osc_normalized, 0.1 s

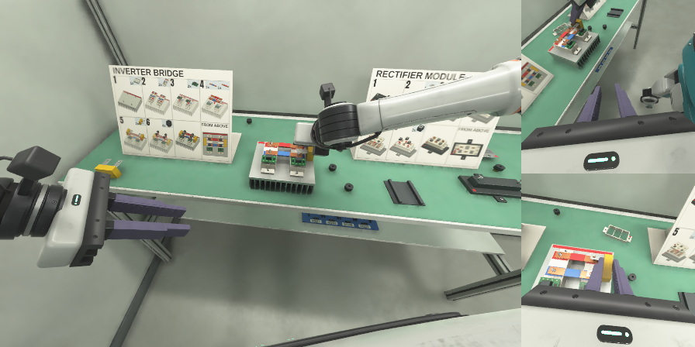R 579 -237 113, 68 -20 -71, -29 -96 -1, 21. L 347 115 150, 20 -68 -71, -96 -29 0, 33. Base. Camera 149 -12 473, 67 -10 -73, -15 -99 0

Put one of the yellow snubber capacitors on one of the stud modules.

[0.000, 0.001, -0.014, 0.000, 0.000, 0.000, 0.83, 0.000, 0.000, 0.000, 0.000, 0.000, 0.000, 0.49, 0.000, 0.000, 0.000]
